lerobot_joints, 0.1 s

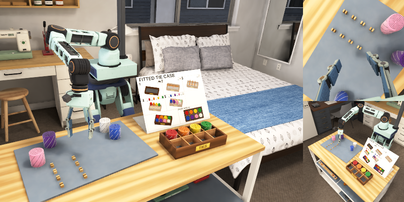R joints 72 78 77 83 -85 70 47, 563 -347 905, 17 -12 -98, -60 -80 -1, 76. Torso joints 397. Base. Camera 1470 -558 1474, -77 48 -42, 51 86 4
{"j1.pos": 72.3, "j2.pos": 77.7, "j3.pos": 76.6, "j4.pos": 82.9, "j5.pos": -84.6, "j6.pos": 69.8, "j7.pos": 47.1, "grip.pos": 55, "t1.pos": 397.2, "forward.pos": 0.0, "left.pos": 0.0, "turn_left.pos": 0.0}

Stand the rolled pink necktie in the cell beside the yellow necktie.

{"j1.pos": 74.0, "j2.pos": 79.3, "j3.pos": 76.8, "j4.pos": 76.3, "j5.pos": -83.6, "j6.pos": 70.2, "j7.pos": 37.7, "grip.pos": 55, "t1.pos": 397.6, "forward.pos": 0.0, "left.pos": 0.0, "turn_left.pos": 0.0}
